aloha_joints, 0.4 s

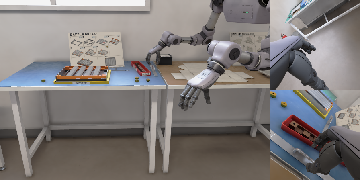R joints -15 34 114 18 -61 26, 418 -424 840, 0 0 -100, 99 -16 0, 45, tips 15 18 125, 23 76 126, 5 79 125, -13 77 122, -33 69 110. L joints 22 22 84 23 -70 -2, 594 424 885, 0 0 -100, -100 0 0, 96, tips 15 12 123, 26 -105 124, 5 -106 125, -16 -106 122, -40 -102 103. Torso joints 480. Base. Camera 1057 1102 1225, -29 -89 -34, -95 30 1
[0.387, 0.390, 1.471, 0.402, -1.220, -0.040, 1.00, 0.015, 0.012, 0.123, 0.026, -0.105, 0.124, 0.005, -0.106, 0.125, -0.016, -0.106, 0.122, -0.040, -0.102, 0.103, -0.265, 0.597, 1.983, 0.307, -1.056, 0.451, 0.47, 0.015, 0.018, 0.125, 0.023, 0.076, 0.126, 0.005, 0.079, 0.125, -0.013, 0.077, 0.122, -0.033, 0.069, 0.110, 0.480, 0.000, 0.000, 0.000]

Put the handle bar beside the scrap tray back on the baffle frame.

[0.387, 0.390, 1.471, 0.402, -1.220, -0.040, 1.00, 0.015, 0.012, 0.123, 0.026, -0.105, 0.124, 0.005, -0.106, 0.125, -0.016, -0.106, 0.122, -0.040, -0.102, 0.103, -0.265, 0.598, 1.982, 0.309, -1.056, 0.452, 0.27, 0.015, 0.027, 0.125, 0.022, 0.065, 0.126, 0.005, 0.067, 0.125, -0.013, 0.066, 0.122, -0.032, 0.067, 0.110, 0.480, 0.000, 0.000, 0.000]
